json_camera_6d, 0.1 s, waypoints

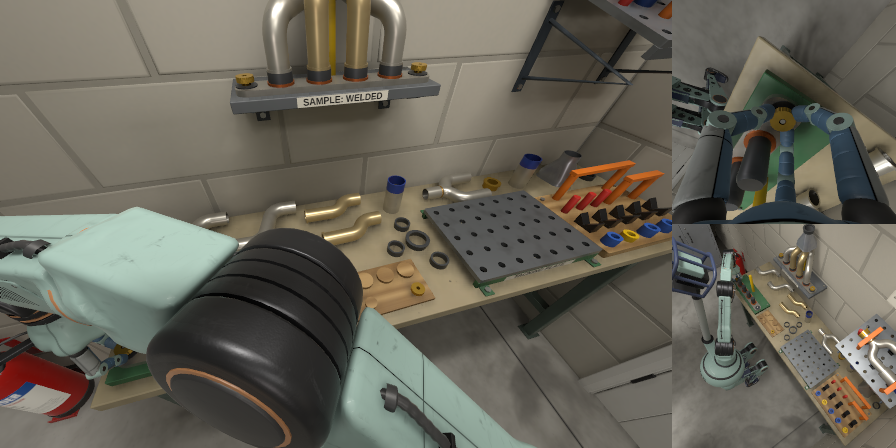R -373 214 429, 0 71 70, -33 -66 67, 22, tips 0 -20 145, 14 10 145, -14 13 145. Base. Head -14 45. Camera 1259, 0 -71 -70
{"arm": {"position": [-0.373, 0.214, 0.429], "rotation": [-0.946, 0.227, -0.233, -0.325, -0.663, 0.675], "gripper": 0.022, "thumb": [0.000, -0.020, 0.145], "index": [0.014, 0.010, 0.145], "middle": [-0.014, 0.013, 0.145]}, "base": [0.000, 0.000, 0.000], "head": [-0.251, 0.779]}

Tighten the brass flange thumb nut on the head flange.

{"arm": {"position": [-0.372, 0.214, 0.428], "rotation": [-0.946, 0.227, -0.231, -0.324, -0.664, 0.674], "gripper": 0.013, "thumb": [0.000, 0.003, 0.133], "index": [-0.014, -0.002, 0.126], "middle": [0.008, -0.011, 0.125]}, "base": [0.000, 0.000, 0.000], "head": [-0.251, 0.779]}
